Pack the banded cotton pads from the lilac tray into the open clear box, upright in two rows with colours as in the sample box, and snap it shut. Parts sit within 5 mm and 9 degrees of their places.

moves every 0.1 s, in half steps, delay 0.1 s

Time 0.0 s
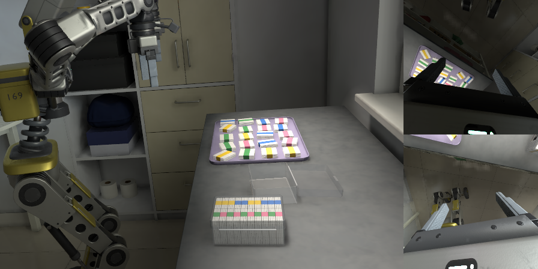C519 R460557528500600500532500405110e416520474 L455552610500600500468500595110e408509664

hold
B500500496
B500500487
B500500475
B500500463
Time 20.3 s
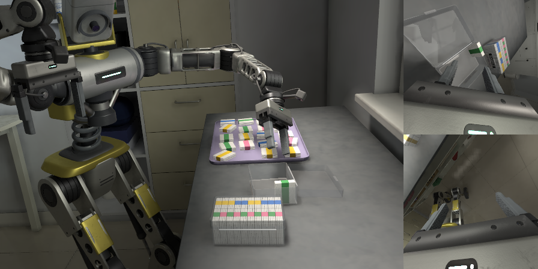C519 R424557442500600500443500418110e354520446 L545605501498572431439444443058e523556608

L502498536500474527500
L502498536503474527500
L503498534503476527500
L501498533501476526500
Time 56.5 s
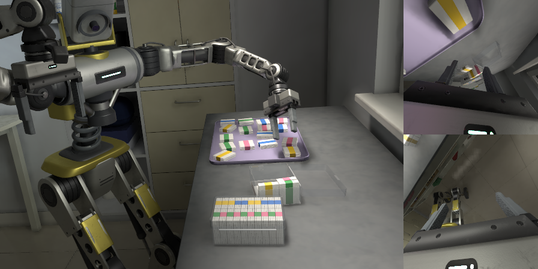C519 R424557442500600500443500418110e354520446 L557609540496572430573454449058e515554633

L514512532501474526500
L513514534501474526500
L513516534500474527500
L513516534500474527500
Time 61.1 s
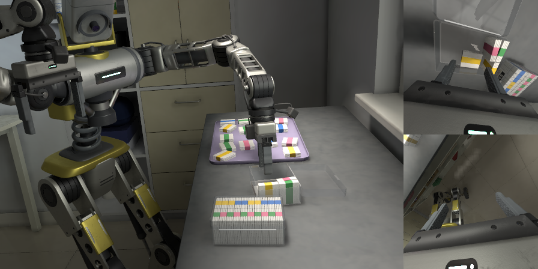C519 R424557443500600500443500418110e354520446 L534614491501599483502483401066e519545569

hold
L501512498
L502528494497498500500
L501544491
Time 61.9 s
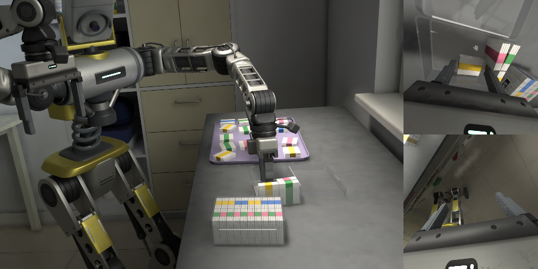C519 R424557442500600500443500418110e354520446 L535626488500598482503482402066e518552565

L501516498510500500500
L500510500
L499504502504500501500
L504500501503500500500
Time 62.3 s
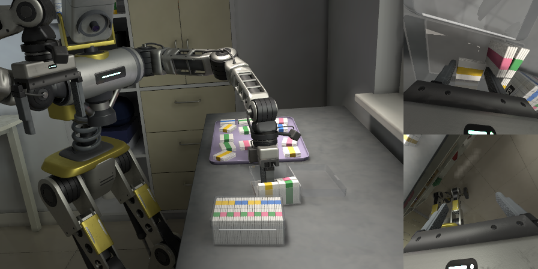C519 R424557442500600500443500418110e354520446 L535629488500599487503487401066e516554562

L508500499
L509500501
L504500501
L497500500
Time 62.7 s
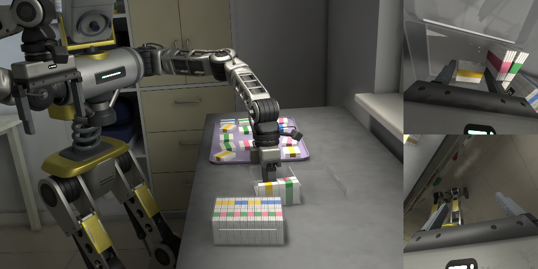C519 R424557442500600500443500418110e354520446 L536629488501599488503488401066e515554561

L490500500502500501500
L488500503504500501500
L485502504509500501500
L489504505513500499500
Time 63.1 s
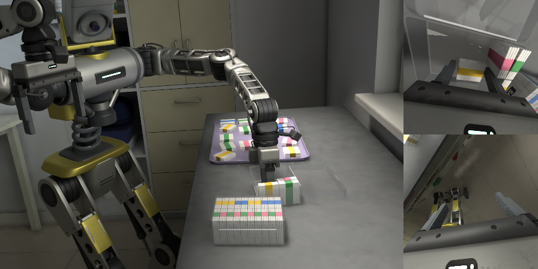C519 R424557442500600500443500418110e354520446 L534629489500600491503491401066e515554560

L494506505514500501500
L498504506510500500500
L499502504506500499500
hold
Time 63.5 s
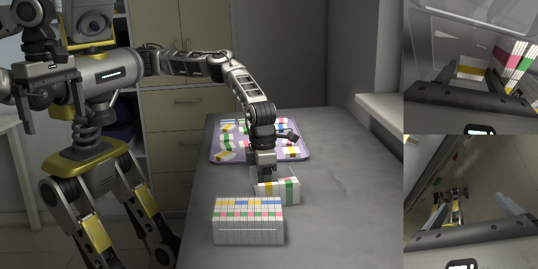C519 R424557442500600500443500418110e354520446 L533630490500600499503499400066e513555556

hold
L500500500500500500483
hold
hold
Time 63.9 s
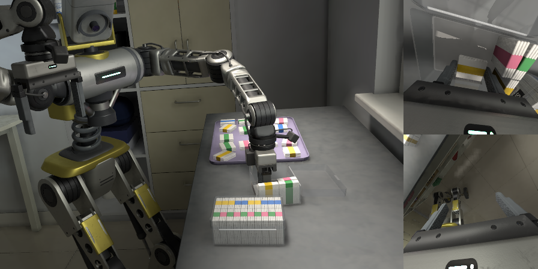C519 R424557442500600500443500418110e354520446 L533630490500600500503500400055e513555556

hold
hold
L500500500500500500497
hold
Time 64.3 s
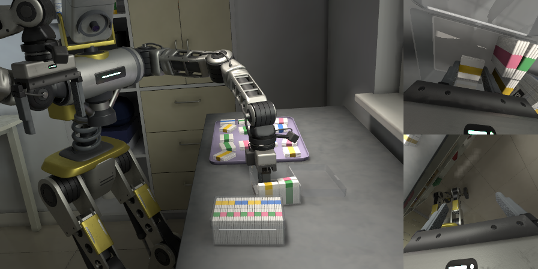C519 R424557442500600500443500418110e354520446 L533630490500600500503500400050e513555556

hold
L502488501
L503482502
hold
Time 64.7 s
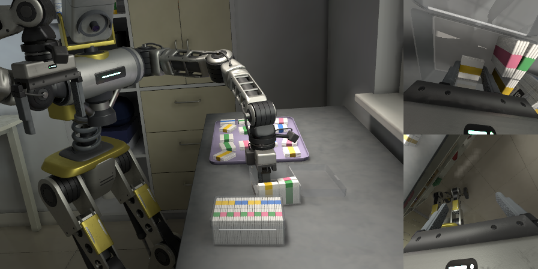C519 R424557442500600500443500418110e354520446 L533628490500600500503500400048e513553557

hold
hold
L502488501
L504470505
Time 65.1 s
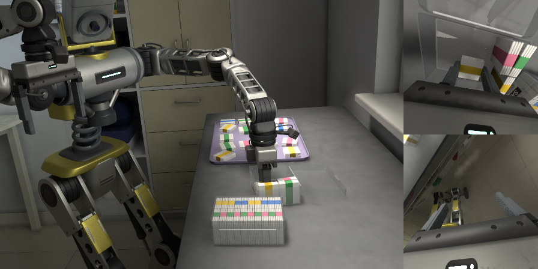C519 R424557442500600500443500418110e354520446 L533627490500600500503500400048e513553557

L507446515
L507430527500502500500
L506434556
L502450583502502501500
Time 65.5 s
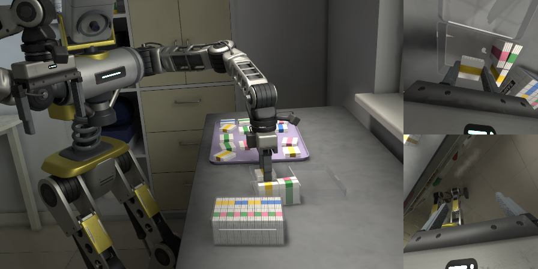C519 R424557442500600500443500418110e354520446 L535615495501600499502499400048e518544566

L499466598502504501500
L497478604
L497486606502504501500
L497490606
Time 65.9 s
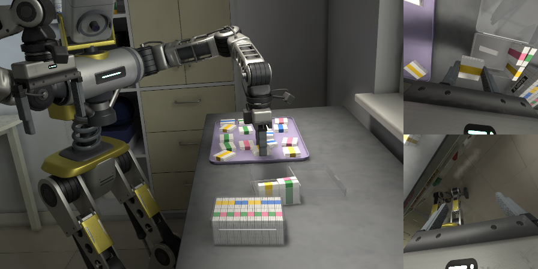C519 R424557442500600500443500418110e354520446 L535608516501600500500500400048e523538589

L495494607502502501500
L496496605500504500500
L496498591
L497500579502502501500e485500573
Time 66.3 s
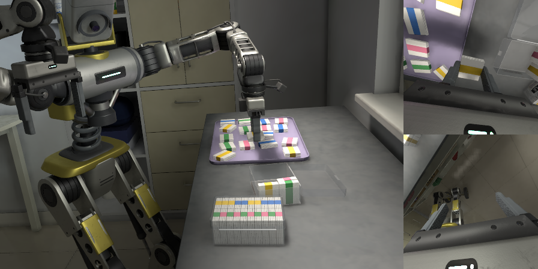C519 R424557443500600500443500418110e354520446 L534606539501600499498499400048e521538612

L498504582502502501500e478502578
L498508592502502501500
L496514601502504501500
L497520604
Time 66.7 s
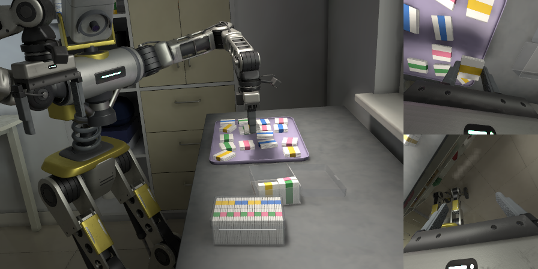C519 R424557442500600500443500418110e354520446 L533608558500600500496500400048e515540630

L495528603500502500500
L496534598500504500500
L497542596
L497546594502502501500
